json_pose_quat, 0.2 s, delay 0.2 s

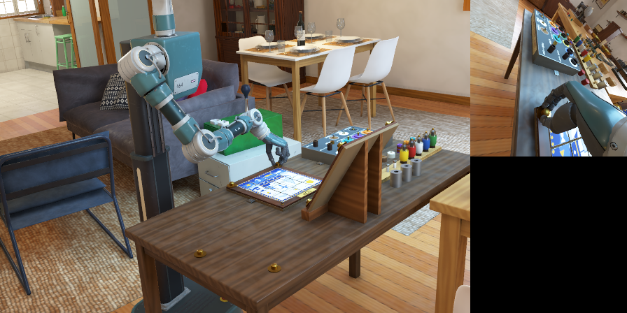R 285 325 818, 0 0 -100, 67 74 0, 14, tips 14 31 125, 24 59 125, 7 61 126, -10 43 56, -22 41 51. Base. Camera 1354 -1438 1605, -55 76 -34, 82 56 -7
{"arm": {"position": [0.285, 0.325, 0.818], "rotation": [0.002, 0.359, 0.933, -0.001], "gripper": 0.014, "thumb": [0.014, 0.031, 0.125], "index": [0.024, 0.059, 0.125], "middle": [0.007, 0.061, 0.126], "ring": [-0.010, 0.043, 0.056], "little": [-0.022, 0.041, 0.051]}, "base": [0.000, 0.000, 0.000]}

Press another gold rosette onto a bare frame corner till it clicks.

{"arm": {"position": [0.286, 0.321, 0.828], "rotation": [0.002, 0.359, 0.933, -0.002], "gripper": 0.032, "thumb": [0.014, 0.023, 0.124], "index": [0.024, 0.069, 0.125], "middle": [0.007, 0.070, 0.125], "ring": [-0.010, 0.041, 0.062], "little": [-0.021, 0.040, 0.056]}}
